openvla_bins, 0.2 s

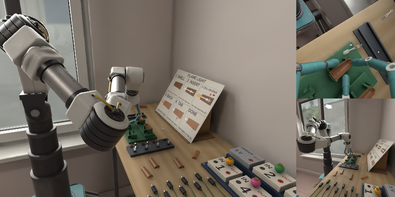R -111 114 1024, -18 71 68, 69 -40 60, 30, tips 0 -22 199, 18 10 199, -18 11 199. Base. Camera 492, 0 -95 -33

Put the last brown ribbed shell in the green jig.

127 123 127 128 128 128 45 128 128 128 128 128 128 127 128 128 128 128 128
